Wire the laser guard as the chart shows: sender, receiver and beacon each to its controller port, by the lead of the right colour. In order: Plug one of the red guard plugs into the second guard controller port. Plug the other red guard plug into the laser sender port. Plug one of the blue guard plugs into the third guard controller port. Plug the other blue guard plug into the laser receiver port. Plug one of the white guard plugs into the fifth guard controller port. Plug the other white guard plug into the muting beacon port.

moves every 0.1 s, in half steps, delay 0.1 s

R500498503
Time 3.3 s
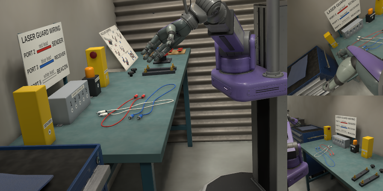C517 R504550533450546427433533566093t515490622i521603619m504605623r487605619l472601598e558531574

Rm500499500
Ri498500500m500485501r500493502l500498501
Ri496500500m500461494r500464501l501481507
Ri495500500m501442477r501442485l504457503
Rm502449466r503439464l509440482
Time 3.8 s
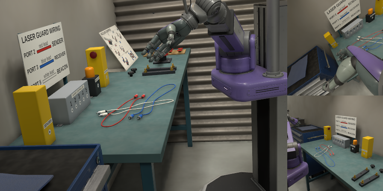C517 R504550533450546427433533566086t515490622i518603619m504578621r487583623l472590603e558531574

Rm502471471r504462462l509452467
Rr503484472
Rm501497493r501496491l503493484
Rr500499497
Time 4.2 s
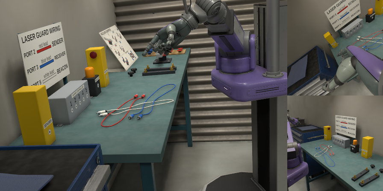C517 R504550533450546427433533566065t515490622i516603619m506537589r491532582l481534574e558531574

Rr500499498l501499498 B500502498
Rr500500496 B498506493
B496511487
Rr500500498 B495517480
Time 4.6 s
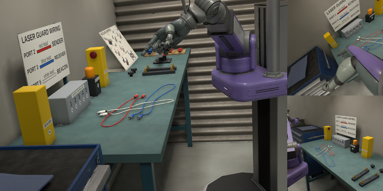C517 R502550533449546427434533567065t515490622i516603619m507536587r491531579l482532571e558531573

B494523473
B492528467
B491533460
B490538455
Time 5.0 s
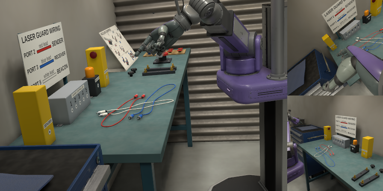C517 R495550533443546432440533573065t515490622i516603619m507536587r491532579l482532571e554531569

B489543449
B487548443
B487552439
B486554437
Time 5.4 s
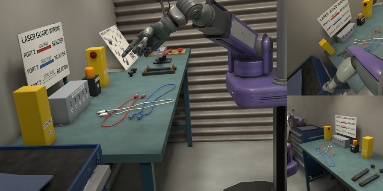C517 R483551535433546442451533581065t515490622i516603619m507536587r491532579l482532571e547531561

B486558432
B485560429
B485562427
B485563426
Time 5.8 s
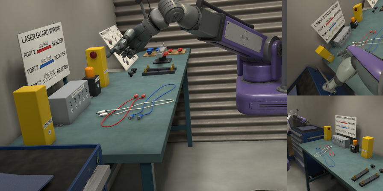C517 R466550540422546456469533589065t515490622i516603619m507536587r491532579l482532571e535531553

B485563426
B485564425
B485565424
B485562427
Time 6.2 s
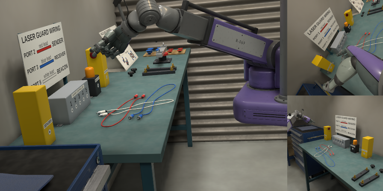C517 R450550550415546474489533594065t515490622i516603619m507536587r491532579l482532571e520531548

B485561428
B485558431
B486557433
B487555436
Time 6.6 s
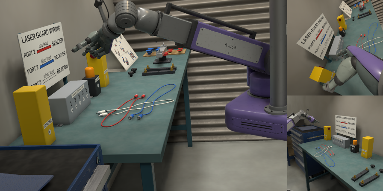C517 R438550562411546493509533594065t515490622i516603619m507536587r491532579l482532571e505531545

B487551440
B488546445
B489542450
B490537456
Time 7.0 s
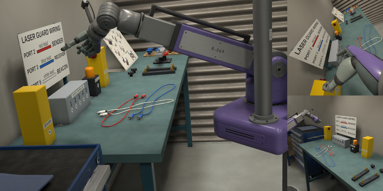C517 R429550573411546508525533591065t515490622i516603619m507536587r491532579l482532571e492531545

B491532462
B492527467
B494521474
B496516481
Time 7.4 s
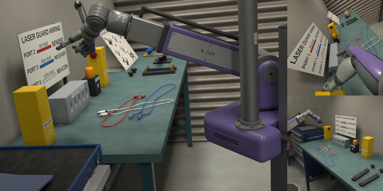C517 R425550582413546518535533588065t515490622i516603619m507536587r491532579l482532571e484531547

B497511488
hold
hold
hold
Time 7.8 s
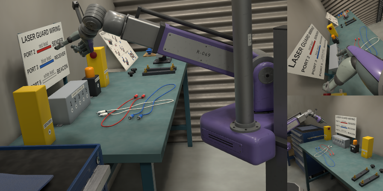C517 R423550584413546520538533587065t515490622i516603619m507536587r491532579l482532571e481531548

hold
hold
R501496501
R503486503e499488499
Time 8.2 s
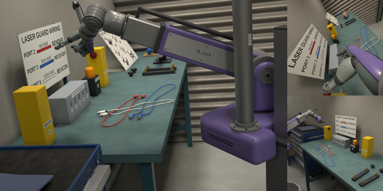C517 R423550584413546520538533587065t515490622i516603619m507536587r491532579l482532571e481531548

R504472501e500474500
R503458500e501458499
R503448500e499450499
R501438501e496442499
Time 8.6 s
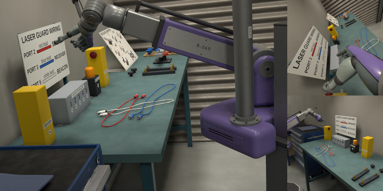C517 R424545584413546520538533587065t515490622i516603619m507536587r491532579l482532571e481527548

R501438501e497442500
R501446501e497448500
R503452500e499454499
R503450500e499452499
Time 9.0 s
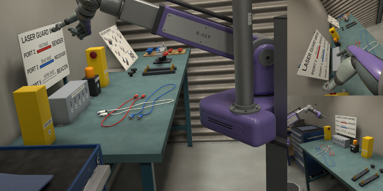C517 R423534584413546520538533587065t515490622i516603619m507536587r491532579l482532571e481516548

R503448500e499450501
R501446501e497448500
R501450501e497452500
R503454503e499456499
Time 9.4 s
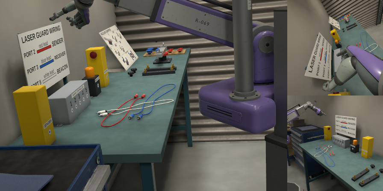C517 R423523584413546520538533587065t515490622i516603619m507536587r491532579l482532571e481506548

R503466503e500466500
R501478501
R503492500
hold
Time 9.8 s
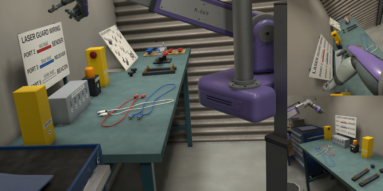C517 R423518584413546520538533587065t515490622i516603619m507536587r491532579l482532571e481499548

hold
hold
R507514507500502497500t500502500i499498501
R516534512503504494500t500506500i499495501
R528558520504506490500t500509500i499492502
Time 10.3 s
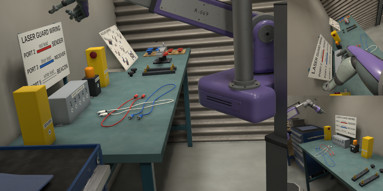C517 R424520584414547521539532586063t515491622i515602619m507536587r491532579l482532571e481499548

R537574525504508487500t500510500i500491502
R540586528501510484500t500509499i500493502
R540592530502512483500t500511492i500492497
R541594532503514481500t500511487i500491491
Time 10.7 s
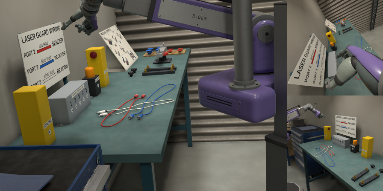C517 R431535589420553527546527585046t515503621i515592622m507536587r491532579l482532571e484510549

R543594530502514480500t501509487i501490486
R543594530500512482500t501509491i501490487
R543594530500512482500t501509494i501490492
R543594530500514482500t501510496i501490496
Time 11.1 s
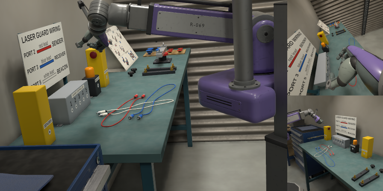C517 R439555595429562534555519581026t516516607i516579607m507536587r491532579l482532571e485524552

R543596530499514480500t501506498i501494499
R540596530498514482500t501507498i501495498m500499499r500499498l501500499
R541596532498514482500t500500499i500499500m499500500r500500499l501500500
R543594530498514482500t500502500i500497500m500500501
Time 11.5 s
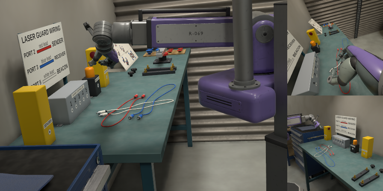C517 R447574602440570540565512575013t517526604i517571605m507536586r491531578l482532570e486538556

R543594530496514480500t500502500i501495499m500500499r500500499l501500500
R538590529496514480500t501511496i503487494m500499496r500499496l501500497
R537588528498514482500t500501500i500500501m500501500r500500499l500500501
R532576524498514485500i499504502m500501502
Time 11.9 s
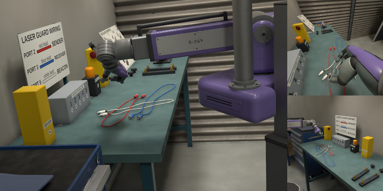C517 R455593608453577544572505569003t518531602i519562602m506535584r491531577l482532569e486552560

R528558520497510489500r500500501
R518536513497506492500
R512520508498504496500
hold
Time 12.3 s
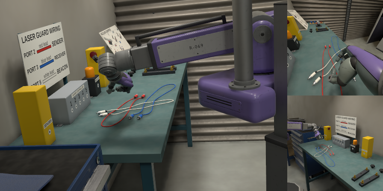C517 R460604611462581545576500565010t517527604i518568605m506537587r491531578l482532571e485562564

hold
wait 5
R504498501
hold
hold
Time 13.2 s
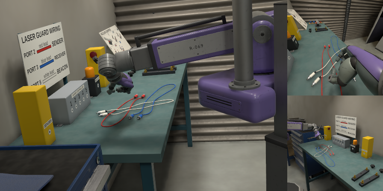C517 R460605611462581545577500564010t517527604i518568605m506537587r491531578l482532571e485562564

hold
R505502515500510500500
R507506534499520499500
R510512558499534499500
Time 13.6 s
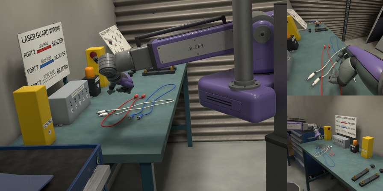C517 R461605612463581546578500562010t517527604i518568605m506537587r491531578l482532571e484562565

R514514574499544499500
R516518587496552499500
R519522592494554497500
R518524597491554498500
